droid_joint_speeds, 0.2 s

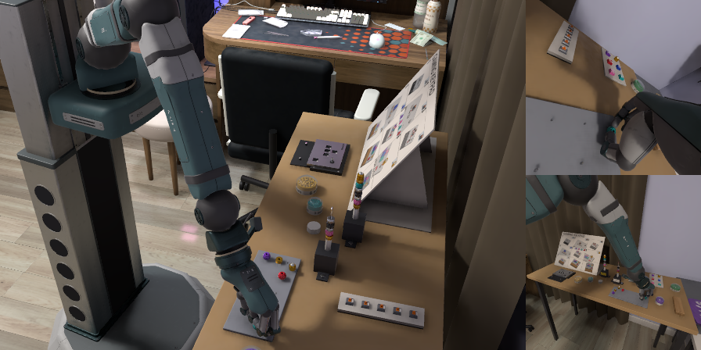R joints 33 56 93 -6 -7, 593 -334 9, -3 -6 -100, 89 -47 0, 3, tips 18 33 106, 19 58 108, 6 43 69. Torso joints 708. Camera 866 -935 828, -33 74 -58, 91 41 1

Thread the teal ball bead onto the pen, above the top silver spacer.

[0.00, -0.06, 0.03, 0.03, 0.00, 1.00, 0.000, 0.000, 0.000, 0.000, 0.000, 0.000, 0.000, 0.000, -0.011, 0.000]
